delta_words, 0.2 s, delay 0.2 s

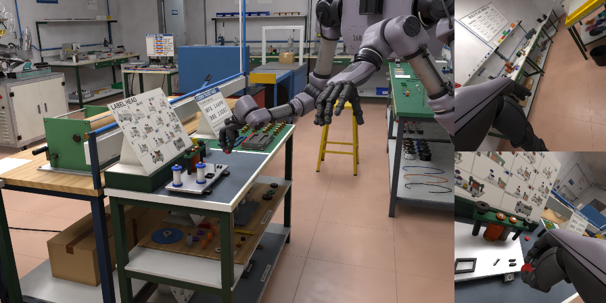R -9 505 1636, -2 100 4, -56 -4 83, 14, tips 15 33 124, 22 62 125, 5 62 125, -12 42 56, -28 40 51. L 260 228 954, -3 98 -21, 91 12 41, 96, tips 15 12 123, 26 -105 124, 5 -106 125, -16 -106 122, -40 -102 103. Base. Camera 1424, -1 30 95, 100 2 0

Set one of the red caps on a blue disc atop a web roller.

R left 72 up 22 near 61 ccw 3 close 14t502518494i499490497m500491497r500500500l500500500 L right 0 B500500500
